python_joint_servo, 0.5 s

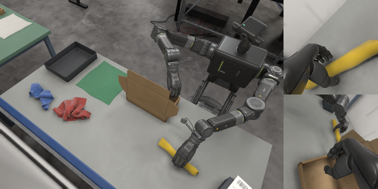R joints -46 118 77 107 109 -64 1, 494 -222 1004, 0 0 -100, 71 70 0, 25, tips 15 27 124, 21 67 125, 4 67 125, -13 67 121, -28 69 109. L joints 103 -3 -97 35 72 -49 37, 766 -25 866, 14 -3 -99, -97 18 -14, 58, tips 15 -11 125, 21 -84 126, 4 -84 125, -13 -84 121, -28 -86 109. Torso joints 173. Base. Camera 1171 -32 1883, -51 -31 -80, -55 83 3
right.servo_j([-0.811, 2.066, 1.349, 1.871, 1.902, -1.122, 0.019])
right.gripper.move(0.025)
right.move_thumb(0.015, 0.027, 0.124)
right.move_index(0.021, 0.067, 0.125)
right.move_middle(0.004, 0.067, 0.125)
right.move_ring(-0.013, 0.067, 0.121)
right.move_little(-0.028, 0.069, 0.109)
left.servo_j([1.794, -0.059, -1.701, 0.605, 1.262, -0.855, 0.652])
left.gripper.move(0.058)
left.move_thumb(0.015, -0.011, 0.125)
left.move_index(0.021, -0.084, 0.126)
left.move_middle(0.004, -0.084, 0.125)
left.move_ring(-0.013, -0.084, 0.121)
left.move_little(-0.028, -0.086, 0.109)
torso.move(0.173)
base.move(0.000, 0.000, 0.000)

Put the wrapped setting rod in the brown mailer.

right.servo_j([-0.813, 2.066, 1.348, 1.871, 1.902, -1.120, 0.019])
right.gripper.move(0.026)
right.move_thumb(0.015, 0.026, 0.124)
right.move_index(0.021, 0.067, 0.126)
right.move_middle(0.004, 0.068, 0.126)
right.move_little(-0.028, 0.070, 0.109)
left.servo_j([1.765, -0.059, -1.657, 0.600, 1.211, -0.857, 0.649])
left.move_middle(0.004, -0.083, 0.125)
